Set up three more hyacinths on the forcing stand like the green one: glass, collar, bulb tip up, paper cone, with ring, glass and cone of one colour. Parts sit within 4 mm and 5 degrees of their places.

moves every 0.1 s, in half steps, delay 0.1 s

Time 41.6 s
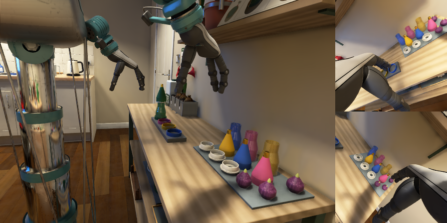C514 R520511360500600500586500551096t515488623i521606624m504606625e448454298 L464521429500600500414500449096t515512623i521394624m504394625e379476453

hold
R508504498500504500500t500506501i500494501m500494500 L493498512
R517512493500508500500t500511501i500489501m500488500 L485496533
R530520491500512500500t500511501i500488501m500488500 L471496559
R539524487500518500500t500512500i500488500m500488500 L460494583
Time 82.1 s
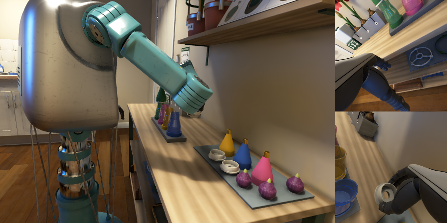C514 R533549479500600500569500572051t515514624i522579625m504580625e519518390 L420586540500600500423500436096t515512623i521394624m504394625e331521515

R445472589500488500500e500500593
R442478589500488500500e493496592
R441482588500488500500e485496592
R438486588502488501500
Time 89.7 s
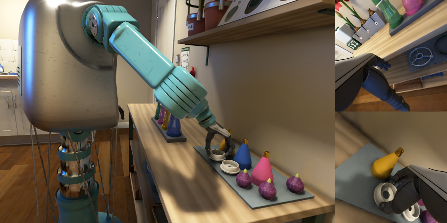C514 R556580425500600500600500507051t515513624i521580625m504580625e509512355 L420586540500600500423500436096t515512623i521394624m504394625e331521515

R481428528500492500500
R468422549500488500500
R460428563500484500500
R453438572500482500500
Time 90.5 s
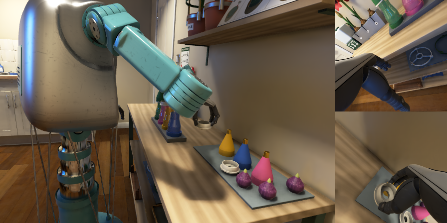C514 R540554449500600500596499527051t515513625i521580625m504580625e515517371 L420586540500600500423500436096t515512623i521394624m504394625e331521515

R446464584500478500500
R446468587500478500500
R446472587500478500500
R445476589502478501500
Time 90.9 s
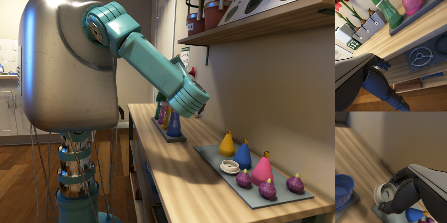C514 R529547467501600500590499543051t515513625i521580625m504580625e517521389 L420586540500600500423500436096t515512623i521394624m504394625e331521515

R447482590502476501500e498502589
R445486592500476500500e495496589
R447490593500478500500e489496587
R448498591502478501500
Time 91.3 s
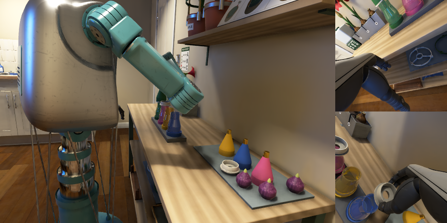C514 R519543483501600500583500556051t515513625i521580625m504580625e516522404 L420586540500600500423500436096t515512623i521394624m504394625e331521515

R450506585502478501500
R458514569500482500500
R473520545502488501500
R487520523502494501500
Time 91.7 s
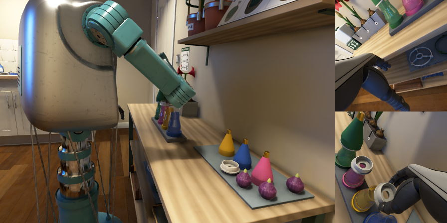C514 R508545502500600500573500568051t515513625i521580625m504580625e511522420 L420586540500600500423500436096t515512623i521394624m504394625e331521515

R497512508
hold
hold
hold
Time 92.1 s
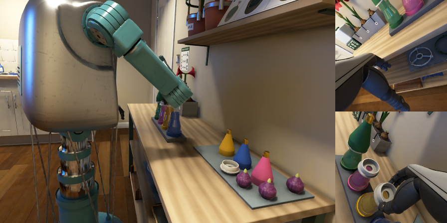C514 R507547504500600500572500569051t515513625i521580625m504580625e510522421 L420586540500600500423500436096t515512623i521394624m504394625e331521515

R500510497
R500520497
R501524498
R500520500
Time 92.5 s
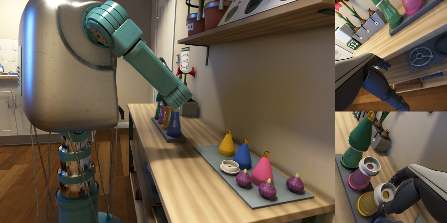C514 R507550504500600500572500569051t515513625i521580625m504580625e510523419 L420586540500600500423500436096t515512623i521394624m504394625e331521515

R500512500
hold
hold
R500500500t500511499i500493500m500497500
R500502500t500504500i500498500m500499500
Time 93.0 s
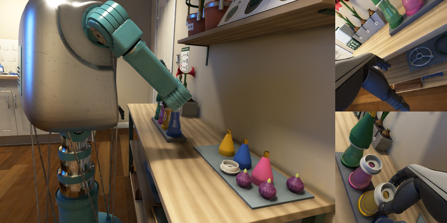C514 R507552504500600500572500569051t515513625i521580625m504580625e509524419 L420586540500600500423500436096t515512623i521394624m504394625e331521515

Rt500499500i500501500m500501500
Rt500499500i500501500
Rt500498500i500502500m500502500
Rt500498500i500502500m500503500
Rt500494500i500506500m500506500
R500496500i500505500
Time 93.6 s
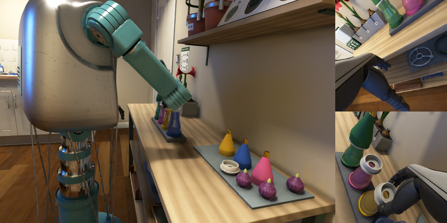C514 R507552504500600500572500569058t515511625i521583626m504583625e509524419 L420586540500600500423500436096t515512623i521394624m504394625e331521515

R501482498
R505466494500502500500t500499500
R516466469498508499500e518488486
R528476441498516499500e522494461
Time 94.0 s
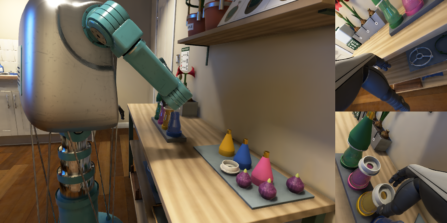C514 R507547503500600500573500569066t515506625i521587626m504587625e511522418 L420586540500600500423500436096t515512623i521394624m504394625e331521515

R540490417500522500500e521502436
R545500404500526500500e517506418
R549508396500528500500e513504410
R549514396500528500500e509502406
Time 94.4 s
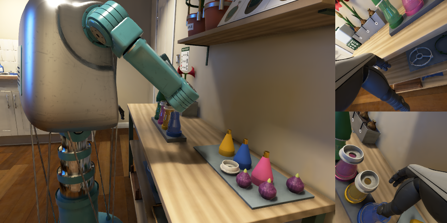C514 R516545485500600501583499556066t515506625i521587626m504587625e515523402 L420586540500600500423500436096t515512623i521394624m504394625e331521515

R549518399497528500500e506496406
R549518399497526500500e503490404
R549520399500526500500e499484402
R549522399500528500500e495478401
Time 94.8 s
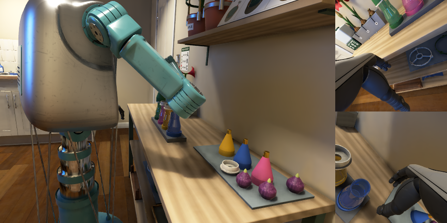C514 R526549463500600500592500538066t515506625i521587626m504587625e516521381 L420586540500600500423500436096t515512623i521394624m504394625e331521515

R550522398498528499500
R551522400498528499500
R551522400500526500500
R552522402500526500500
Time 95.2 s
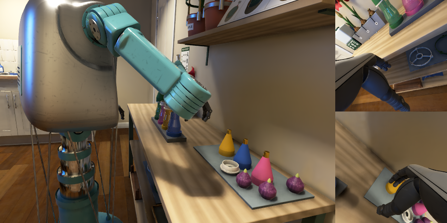C514 R537554442500600500598500519066t515506625i521587626m504587625e513513361 L420586540500600500423500436096t515512623i521394624m504394625e331521515

R552524402500528500500
R554528403499528502500e493434440
R559530406497526500500e496434449
R561534410498526499500e495446464
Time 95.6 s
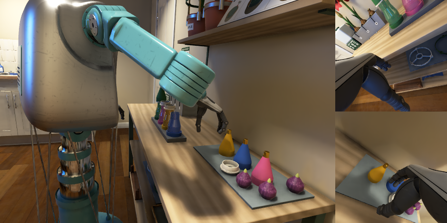C514 R548559421500600500600500499066t515506625i521587626m504587625e511500348 L420586540500600500423500436096t515512623i521394624m504394625e331521515

R560546420500524500500e495466476
R558554431500522500500
R541554453498514499500
R518548476498506499500
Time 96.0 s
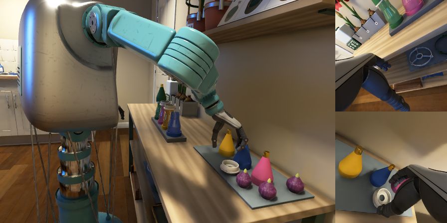C514 R561569405500600500598500483066t515506625i521587626m504587625e510497345 L420586540500600500423500436096t515512623i521394624m504394625e331521515

R506528492
R501510498
hold
hold
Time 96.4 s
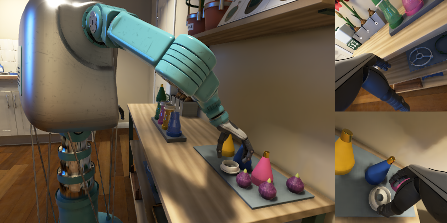C514 R562574403500600499598500481066t515506625i521587626m504587625e510499345 L420586540500600500423500436096t515512623i521394624m504394625e331521515

R499516502
R499532502t500502500i500498500m500497500
R500536500t500504500i500496500m500495500
R500530500500502500500t500504500
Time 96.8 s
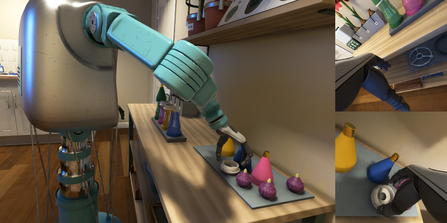C514 R562579403500600499598500481063t515508625i521586626m504585625e509503346 L420586540500600500423500436096t515512623i521394624m504394625e331521515

R500518500t500504500i500496500m500495500
Rt500504500i500496500m500495500
Rt500504500i500495500m500495500
Rt500499500i500495500m501500500
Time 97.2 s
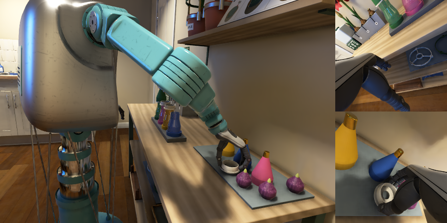C514 R562581403500600499598500481055t515511625i521581626m504580625e508505347 L420586540500600500423500436096t515512623i521394624m504394625e331521515

Ri500495500m500501500
Rt500503500i500499500m500499500
Rt500510499i500497499m500496499
Rt501515499i500494499m500495499
Ri499492499m500495499
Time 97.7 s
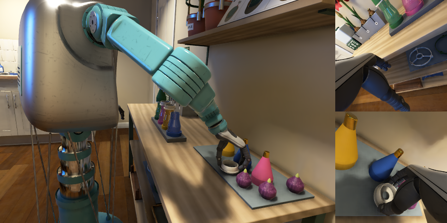C514 R562581403500600499598500480052t515512624i521579625m504579625e508505347 L420586540500600500423500436096t515512623i521394624m504394625e331521515

R499488502500498500500t501514499i499491499m500494499
R496468505
R487446520501492498500i500491499
R473432542500484500500
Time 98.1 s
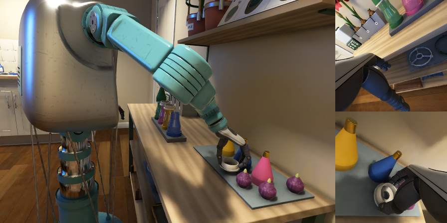C514 R561577404500600500598500482051t515512625i521578625m504579625e509501346 L420586540500600500423500436096t515512623i521394624m504394625e331521515

R457430563500478500500
R449436577500472500500
R444446583502470501500
R445452586502470501500
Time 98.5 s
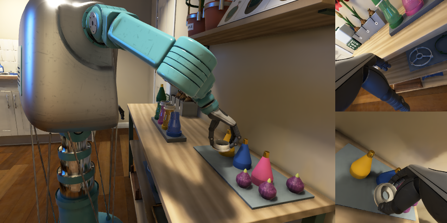C514 R552563418501600500600499499051t515512625i521578625m504579625e511502348 L420586540500600500423500436096t515512623i521394624m504394625e331521515

R445458589500468500500
R444462590500466500500e514542554
R443466592499466502500e517542563
R443468592499468502500e516542572
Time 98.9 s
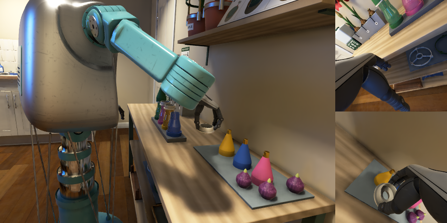C514 R540554437501600500597499523051t515512625i521578625m504579625e514511359 L420586540500600500423500436096t515512623i521394624m504394625e331521515

R444470593500468500500
R444470593502468501500
R443472595502466501500
R443476595502466501500
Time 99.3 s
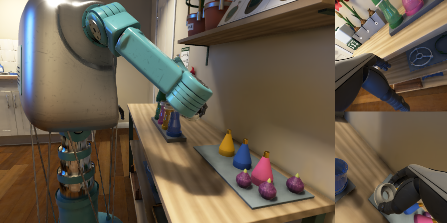C514 R528548456500600500589500545051t515512625i521578625m504579625e516519377 L420586540500600500423500436096t515512623i521394624m504394625e331521515

R444482593500466500500
R444488590500468500500
R453498575502474501500e500508570
R470512550502482501500e498506539
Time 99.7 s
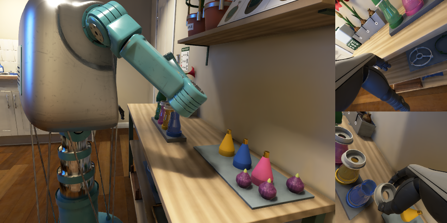C514 R516544476500600500576500565051t515512625i521578625m504579625e516522395 L420586540500600500423500436096t515512623i521394624m504394625e331521515

R485518526e495506516
hold
hold
R501500498500498500500
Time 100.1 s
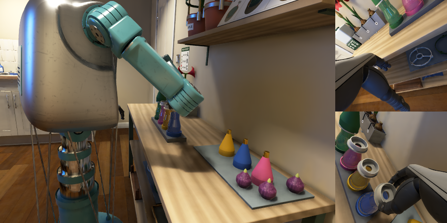C514 R513547481500600500572500569051t515512625i521578625m504579625e516523397 L420586540500600500423500436096t515512623i521394624m504394625e331521515

R500500500
R500500500
R500502500
R500510500
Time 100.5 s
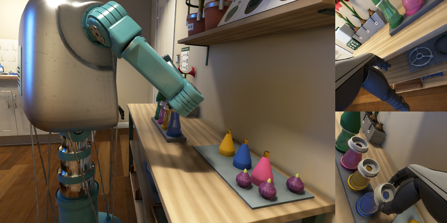C514 R513547481500600500572500570051t515512625i521578625m504579625e516523397 L420586540500600500423500436096t515512623i521394624m504394625e331521515

R502518501
R502522501
R500520500
R498512499
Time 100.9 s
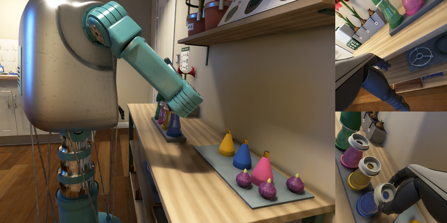C514 R514551481500600500572500570051t515512625i521578625m504579625e515524396 L420586540500600500423500436096t515512623i521394624m504394625e331521515

R500504500
hold
hold
R500500500t500507500i500496500m500497500
R500502500t501500500i500499500m500499500
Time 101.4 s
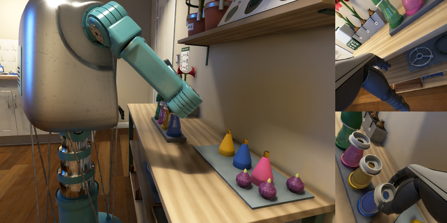C514 R514552481500600500572500570052t515512625i521578625m504579625e515524395 L420586540500600500423500436096t515512623i521394624m504394625e331521515

Rt500499500i500501500m500501500
Rt500499500i500502500m500502500
Rt500499500i500503500m500503500
Rt500498500i500503500m500503500
Rt500495500i500507500m500507500
R500498500t500496500
